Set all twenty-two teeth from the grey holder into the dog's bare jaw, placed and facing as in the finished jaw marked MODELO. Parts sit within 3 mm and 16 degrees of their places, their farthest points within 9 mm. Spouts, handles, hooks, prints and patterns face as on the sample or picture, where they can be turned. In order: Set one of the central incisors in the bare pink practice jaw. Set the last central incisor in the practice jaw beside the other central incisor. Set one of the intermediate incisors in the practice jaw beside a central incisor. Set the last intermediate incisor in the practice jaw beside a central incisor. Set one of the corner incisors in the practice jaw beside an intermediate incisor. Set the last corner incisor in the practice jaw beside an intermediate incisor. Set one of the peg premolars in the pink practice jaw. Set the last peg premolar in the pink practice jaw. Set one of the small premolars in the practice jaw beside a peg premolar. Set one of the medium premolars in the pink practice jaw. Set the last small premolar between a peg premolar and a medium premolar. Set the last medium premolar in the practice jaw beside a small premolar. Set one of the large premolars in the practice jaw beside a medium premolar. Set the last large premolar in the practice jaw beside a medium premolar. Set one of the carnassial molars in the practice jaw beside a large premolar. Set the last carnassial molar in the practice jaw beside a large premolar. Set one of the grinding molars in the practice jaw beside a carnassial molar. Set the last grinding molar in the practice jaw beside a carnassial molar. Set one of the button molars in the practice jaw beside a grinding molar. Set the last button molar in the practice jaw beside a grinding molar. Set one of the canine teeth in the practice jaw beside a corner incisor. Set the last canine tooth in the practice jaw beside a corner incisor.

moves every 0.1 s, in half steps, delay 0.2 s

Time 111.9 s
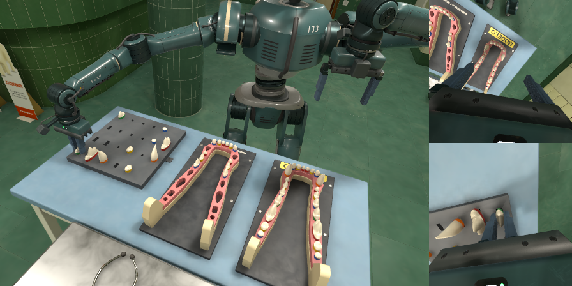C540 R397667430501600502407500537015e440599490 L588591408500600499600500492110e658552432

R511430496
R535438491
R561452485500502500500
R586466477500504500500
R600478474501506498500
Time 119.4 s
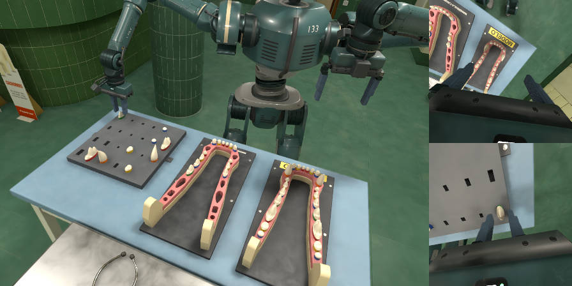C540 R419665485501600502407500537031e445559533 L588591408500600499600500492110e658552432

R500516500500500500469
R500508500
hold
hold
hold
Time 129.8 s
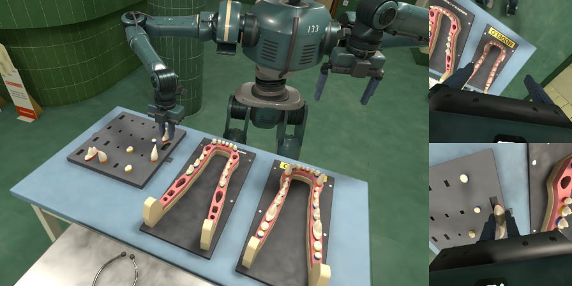C540 R472652437499600501594501465021e436588502 L588591408500600499600500492110e658552432

R560470420500494500500
R564478418500494500500e537540394
R564488418500494500500
R564494415500494500500
R565500414500494500500
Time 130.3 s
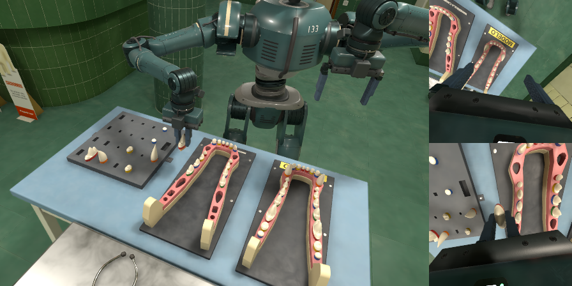C540 R488643416498600501595502470021e445600475 L588591408500600499600500492110e658552432

R565504414497494500500
R566512416497494500500
R563520417498494499500
R557530423500494500500
R550538434499494502500
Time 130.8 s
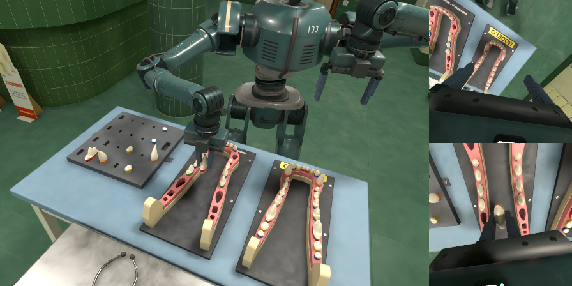C540 R506645393498600501597502475021e463604452 L588591408500600499600500492110e658552432

R537540452497496500500
R517536475
R504524493
R501512498
R500502500
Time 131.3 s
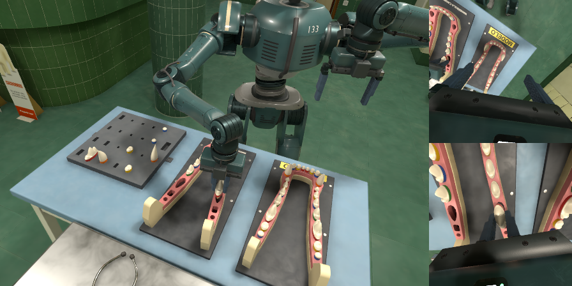C540 R514654382498600501598502478021e473607445 L588591408500600499600500492110e658552432

hold
hold
hold
R500508500
R500520500
R500530500
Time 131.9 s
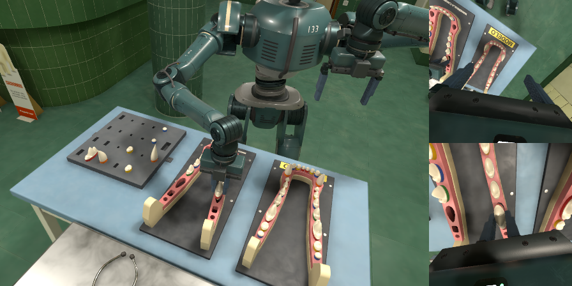C540 R514654382498600501598502478021e473607445 L588591408500600499600500492110e658552432

R500532500
R500522500
hold
R500506500
hold
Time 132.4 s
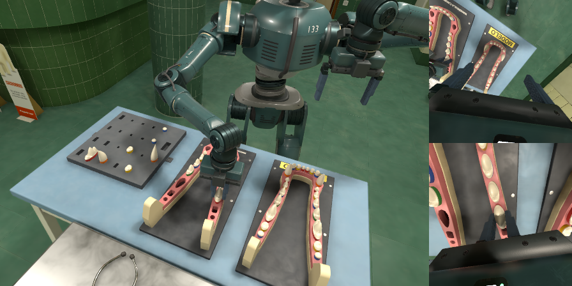C540 R514660382498600501598502478021e474609445 L588591409500600499600500492110e658552432

hold
R500508500
R500510500
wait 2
R499506502
R499502502500500500515
hold
R500500500
hold
R501496498
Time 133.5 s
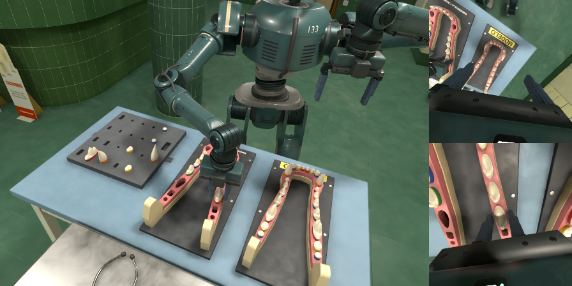C540 R514660382498600501598502478036e474609445 L588591408500600499600500492110e658552432

R500486500
R498470499
R497452500500502500500
R492444503501506498500
R470454513500526500500
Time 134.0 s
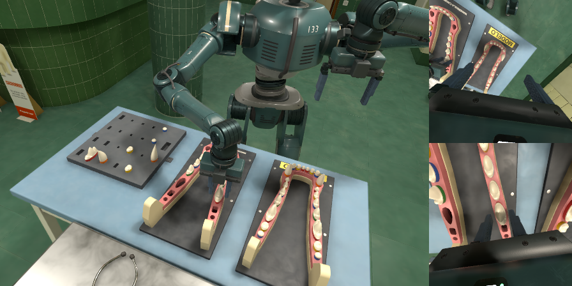C540 R514656382498600500598502478036e473608445 L588591408500600499600500492110e658552432

R445470523500550500500
R425486530500566500500
R416492535500574500500
R413494535501578498500
R410496536501580498500e452504554
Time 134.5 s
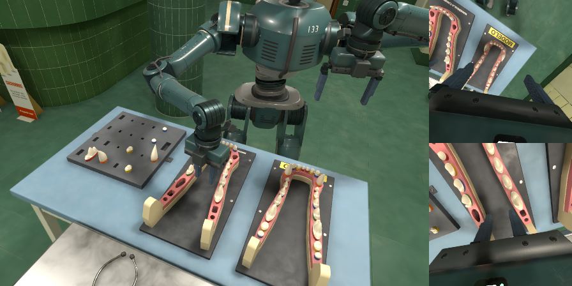C540 R499647388498600500577502437036e462604453 L588591408500600499600500492110e658552432

R413498535502578501500
R412500537502578501500
R413500535500578500500
R412502537500580500500
R412502537500580500500
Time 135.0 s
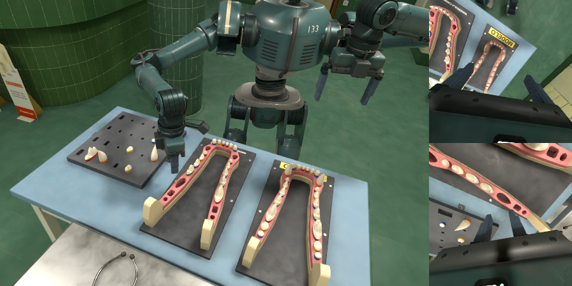C540 R475646398499600501515501401036e450604468 L588591408500600499600500492110e658552432

R413504535500578500500
R410504536502578501500
R410504536502578501500
R413504535500578500500
R413506535500578500500
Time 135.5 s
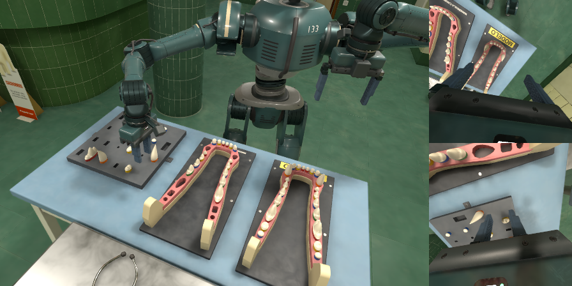C540 R452647408499600502445501416036e442600481 L588591408500600499600500492110e658552432

R410508536500580500500
R412508537500578500500
R413508535499576502500
R412510537500578503500
R414512534500578500500
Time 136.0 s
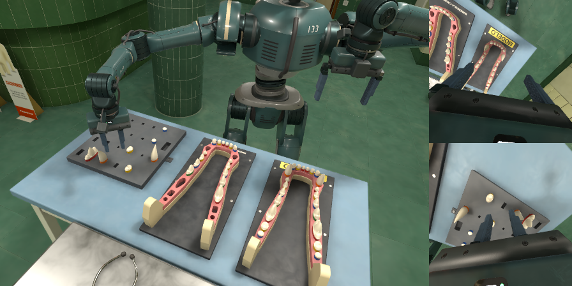C540 R431649417500600502406501467036e439597490 L588591408500600499600500492110e658552432

R417516534500574500500
R430522529502562501500
R449528522502544501500
R475532510499522502500
R493530502
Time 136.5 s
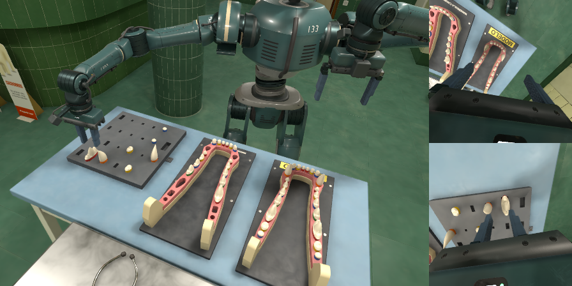C540 R409654425501600502406500534036e438595494 L588591408500600499600500492110e658552432

R500518500
hold
R500500500500500500500
hold
R501502498
R501514498
R500528500
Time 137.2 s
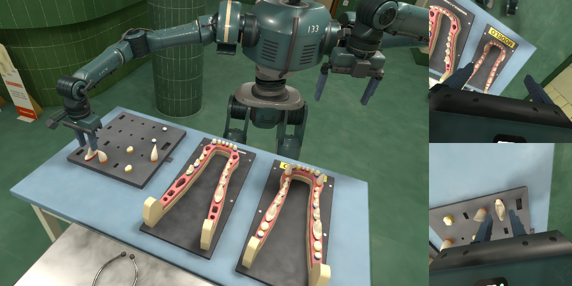C540 R408659426500600501407500537036e438596494 L588591408500600499600500492110e658552432

R499536502
R500536500
R500530500
R500520500
R500510500
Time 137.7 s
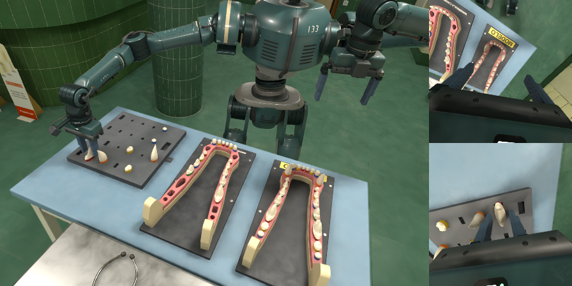C540 R408665426501600502407500537036e439599493 L588591408500600499600500492110e658552432

hold
hold
R500498500500500500464
hold
hold
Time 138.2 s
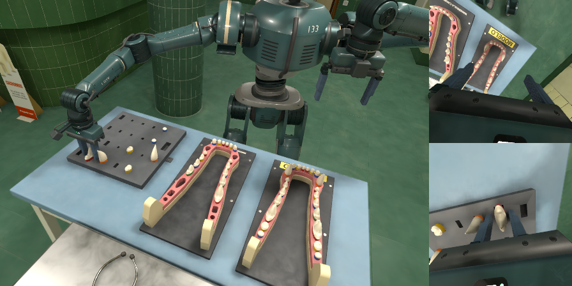C540 R408668426501600501407500537036e440600492 L588591408500600499600500492110e658552432

hold
R500498500
R500486500
R500468500
R500440500
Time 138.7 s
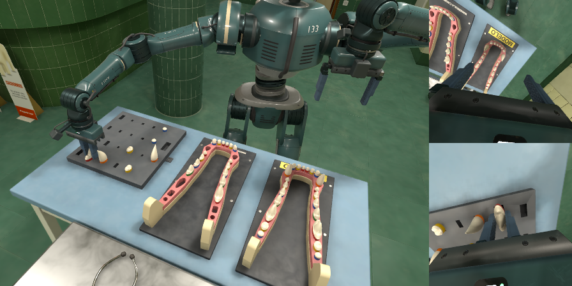C540 R408668426501600501407500537021e439600492 L588591408500600499600500492110e658552432

R501420498
R505420497
R517436493
R544456483501502498500
R573472471501506498500
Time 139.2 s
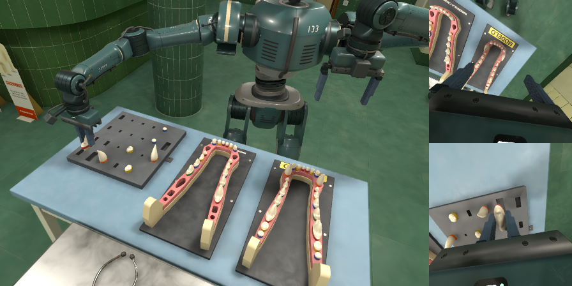C540 R409652425500600501407500537021e438595494 L588591408500600499600500492110e658552432

R595486461500506500500
R602494457500506500500
R605502456500506500500
R604506458500506500500
R606508458501506498500
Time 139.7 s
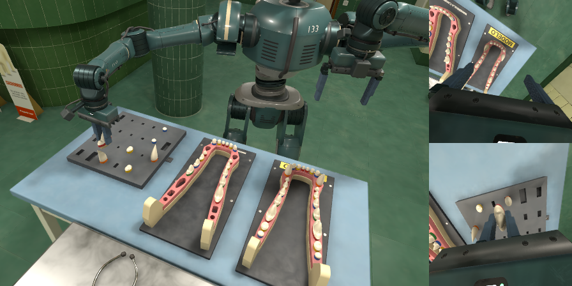C540 R430645416500600502409499541021e439596490 L588591408500600499600500492110e658552432

R605508456501506498500
R605510456500506500500
R602514459498506499500
R602516459498506499500
R602518457500506500500
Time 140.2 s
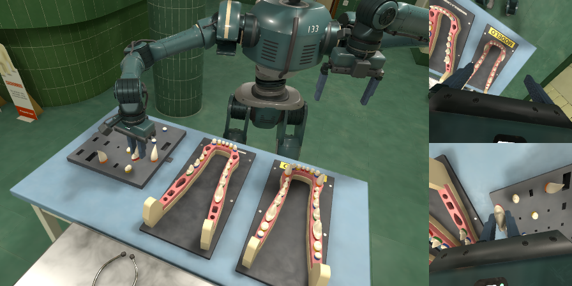C540 R456647406499600502411498546021e444603479 L588591408500600499600500492110e658552432

R597520460500504500500
R584522465498504499500
R557522478
R529520488500502500500
R511514496
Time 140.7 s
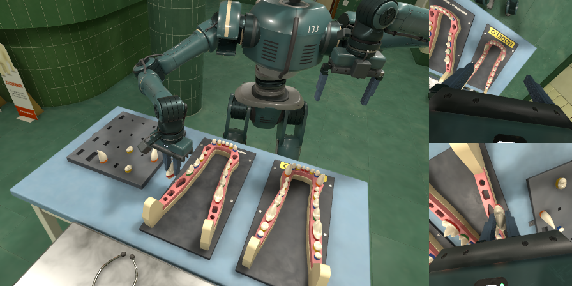C540 R483652395499600501414499550021e456611463 L588591408500600499600500492110e658552432

hold
R500500500
hold
hold
R500508500
R500518500
